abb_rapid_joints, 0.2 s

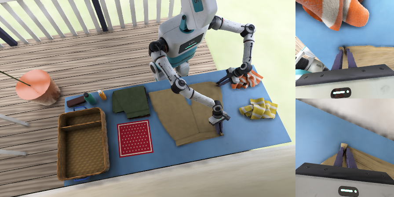R joints 84 5 -107 45 -115 49 60, 747 -95 20, 60 -4 -80, -7 -100 0, 13. L joints 77 52 -91 95 108 -70 -75, 432 168 19, -17 -44 -88, 93 -37 0, 17. Torso joints 328. Base. Camera 673 -656 1296, -33 17 -93, 52 85 -3
T_ROB_R: MoveAbsJ [83.5,5.4,-107.4,45.3,-115.2,49.0,60.3], vmax, fine, tool0;
T_ROB_R: g_MoveTo 13.1;
T_ROB_L: MoveAbsJ [76.8,51.6,-91.1,94.8,108.3,-70.3,-75.1], vmax, fine, tool0;
T_ROB_L: g_MoveTo 16.8;
Set_torso [328.1];
Set_base [0.0,0.0,0.0];

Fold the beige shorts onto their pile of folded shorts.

T_ROB_R: MoveAbsJ [83.1,5.1,-107.4,44.3,-114.9,48.9,59.7], vmax, fine, tool0;
T_ROB_R: g_MoveTo 12.3;
T_ROB_L: MoveAbsJ [76.7,51.5,-91.2,94.6,108.1,-70.3,-75.2], vmax, fine, tool0;
T_ROB_L: g_MoveTo 11.9;
Set_base [0.0,-0.1,0.0];
